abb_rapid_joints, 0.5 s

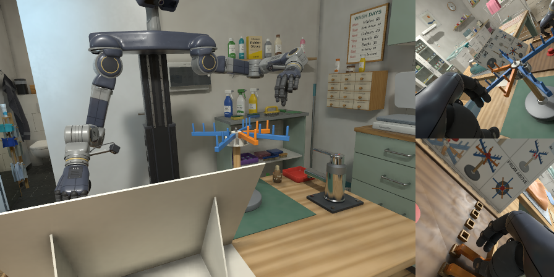R joints 79 20 -75 93 15 -58 -3, 500 -319 63, 5 -12 -99, 100 1 5, 16, tips 15 31 124, 24 62 125, 7 62 126, -10 40 66, -21 39 59. L joints 94 84 -86 88 135 -65 -67, 444 376 322, 22 -27 -94, -60 72 -35, 40, tips 15 -19 125, 24 -74 125, 6 -74 125, -10 -40 66, -21 -39 59. Torso joints 711. Base. Camera 1178 -178 402, -92 32 -23, 34 94 -5
T_ROB_R: MoveAbsJ [78.5,20.1,-75.2,93.1,14.7,-57.9,-3.1], vmax, fine, tool0;
T_ROB_R: g_MoveTo 15.8;
T_ROB_R: Set_thumb [15.1,31.3,124.2];
T_ROB_R: Set_index [23.7,62.3,125.1];
T_ROB_R: Set_middle [6.6,61.9,125.6];
T_ROB_R: Set_ring [-10.0,40.1,65.9];
T_ROB_R: Set_little [-21.2,39.1,59.3];
T_ROB_L: MoveAbsJ [93.8,83.7,-85.6,87.5,134.6,-65.3,-67.0], vmax, fine, tool0;
T_ROB_L: g_MoveTo 39.6;
T_ROB_L: Set_thumb [15.2,-19.5,124.5];
T_ROB_L: Set_index [23.9,-74.1,125.3];
T_ROB_L: Set_middle [6.5,-73.9,125.0];
T_ROB_L: Set_ring [-9.8,-40.1,66.2];
T_ROB_L: Set_little [-21.5,-39.4,59.3];
Set_torso [711.3];
Set_base [0.0,0.0,0.0];

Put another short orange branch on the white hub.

T_ROB_R: MoveAbsJ [79.0,19.6,-76.0,91.1,14.2,-55.6,-3.2], vmax, fine, tool0;
T_ROB_R: g_MoveTo 16.0;
T_ROB_R: Set_thumb [15.2,31.6,124.4];
T_ROB_R: Set_index [23.7,61.5,125.1];
T_ROB_R: Set_middle [6.1,61.9,125.6];
T_ROB_R: Set_ring [-10.1,40.2,65.9];
T_ROB_R: Set_little [-20.9,39.0,59.3];
T_ROB_L: MoveAbsJ [93.8,83.8,-85.6,87.5,134.7,-65.3,-67.0], vmax, fine, tool0;
T_ROB_L: g_MoveTo 39.3;
T_ROB_L: Set_thumb [15.0,-19.5,124.5];
T_ROB_L: Set_index [24.4,-74.3,125.3];
T_ROB_L: Set_middle [5.7,-74.2,125.7];
T_ROB_L: Set_ring [-9.8,-40.4,65.6];
T_ROB_L: Set_little [-21.3,-39.4,59.3];
Set_base [0.1,0.1,0.0];
